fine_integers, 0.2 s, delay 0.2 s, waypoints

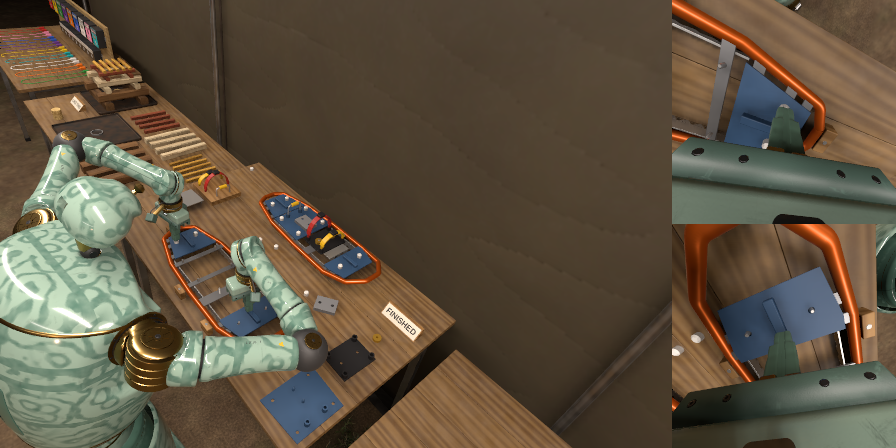R 428 -140 878, 0 0 -100, -96 27 0, 0. L 445 241 882, 0 0 -100, -6 100 0, 0. Base. Camera -77 -744 1829, 64 45 -62, 65 -75 12
42791,-13987,87788,18986,-25017,-25,0,44463,24149,88178,962,-31352,-34,0,0,0,0

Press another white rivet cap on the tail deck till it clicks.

42808,-14026,87412,18959,-25017,-58,0,44563,24127,86636,1086,-31306,-105,0,-2,-2,-4
